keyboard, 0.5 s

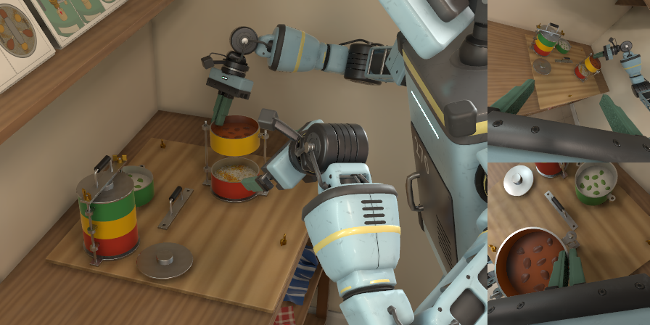R -65 881 1630, -31 88 -35, -72 2 69, 5. L 50 636 1038, -38 55 74, 68 -38 63, 110. Base. Camera 1074, 0 53 85, 100 0 0

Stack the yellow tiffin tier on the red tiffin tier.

R> f61 x4
